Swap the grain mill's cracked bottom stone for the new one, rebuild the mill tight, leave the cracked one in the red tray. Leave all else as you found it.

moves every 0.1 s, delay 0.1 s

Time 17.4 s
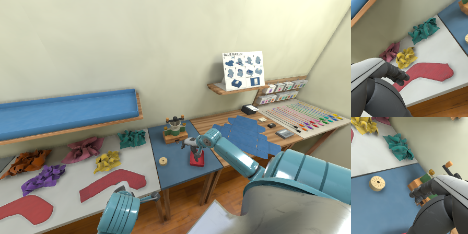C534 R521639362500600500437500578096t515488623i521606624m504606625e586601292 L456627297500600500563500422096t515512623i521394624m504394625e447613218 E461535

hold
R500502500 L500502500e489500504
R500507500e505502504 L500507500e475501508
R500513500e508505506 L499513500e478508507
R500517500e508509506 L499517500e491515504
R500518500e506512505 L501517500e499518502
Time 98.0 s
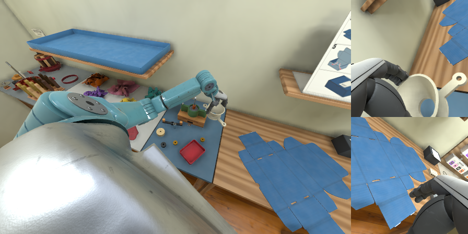C549 R633634220500600500574500568096t515488623i521606624m504606625e571591146 L558618362500600500408500461084t515506624i524405625m506409626e469588332 E547550

L507540490500519500500
L505542492499519500500
L504542494500518500500
L503542496500518499500
L502542497500518499500
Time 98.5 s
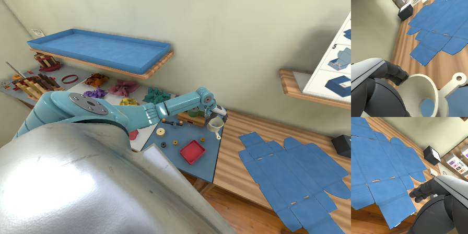C549 R633634220500600500574500568096t515488623i521606624m504606625e571591146 L561640357500600500400500494084t514506624i524405625m506409626e472590329 E547550

L501539499500515500500
L501534500501511500500
L501526500501506500500
L500518500
L500510500
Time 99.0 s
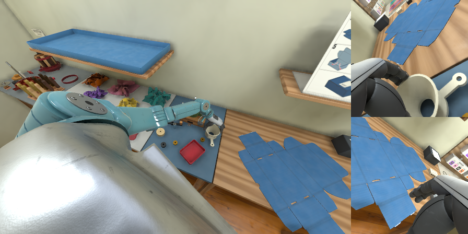C549 R633634220500600500574500568096t515488623i521606624m504606625e571591146 L561658357500600500401500514084t514506624i524405625m506409626e481590327 E547550

hold
hold
hold
L500500500t500493502i500504501m500504500
L500500500500501500500t500501500i500501500m500501500
Li500499500m500499500
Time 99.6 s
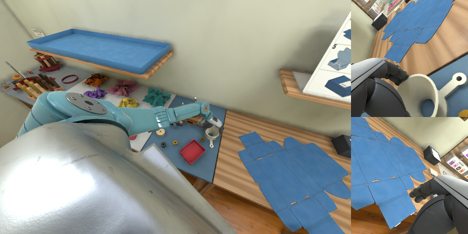C549 R633634220500600500574500568096t515488623i521606624m504606625e571591146 L562660357500600500401500514086t514507624i524404626m506409626e481590326 E547550

L500500500500500500500t500499500i500498500m500498500
L500500500500499500500t500501500i500498500m500498500
Li500498500m500497500
Lt501504499i499492499m500488500
Lm500488500
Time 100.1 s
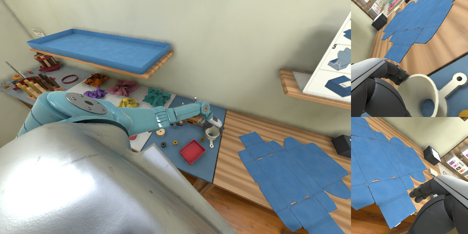C549 R633634220500600500574500568096t515488623i521606624m504606625e571591146 L562660357500600500401500514093t514510624i524400625m506405626e481590326 E547550

Li500496499
hold
hold
L499492500
L499485500
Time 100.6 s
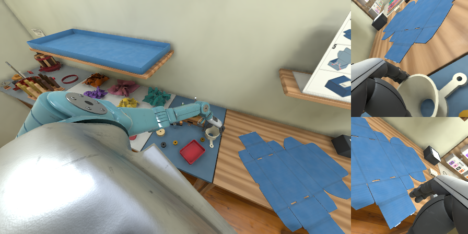C549 R633634220500600500574500568096t515488623i521606624m504606625e571591146 L562660357500600500401500514096t515513623i524396625m506394626e480590327 E547550

L499479500499498499500t500499500
L499478501498494499500t500497501i500502500m500502499
L497477504497489498500t500492501i500508500m500508499
L495478506496485497500t500487501i500510500m500512500
L493480509496483496500t500486500i500508499m500513500
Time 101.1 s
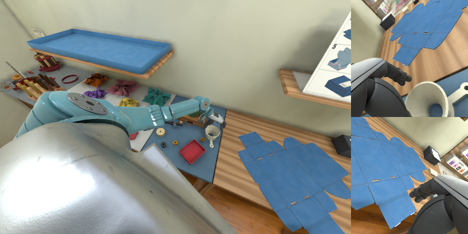C549 R633634220500600500574500568096t515488623i521606624m504606625e571591146 L561649358502600498400502503090t515507624i524404626m506400625e472591329 E547550

L492482510496482497500t500488500i500509499m500513500
L491483512496483497500t500487500i500511500m500512500
L490484513496483497500t500486500i500512500m500512500
L488485515496483496500t500488500i500512500m500512500
L488486515496483496500t500499500i500501500m500501500
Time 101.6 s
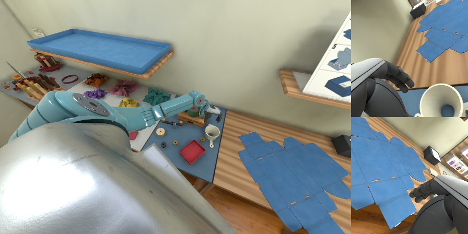C549 R633634220500600500574500568096t515488623i521606624m504606625e571591146 L556639364510599492405507471050t515485624i524420625m506420625e464592329 E547550

L488487515496483497500t500496500i500502500m500502500
L488488515496482497500t500498500i500505500m500504500
L488489516496482497500t500496500i500505500m500505500
L487490516496483497500t500499500i500501500m500501500
L487490516496483497500t500495499i500502499m500502499
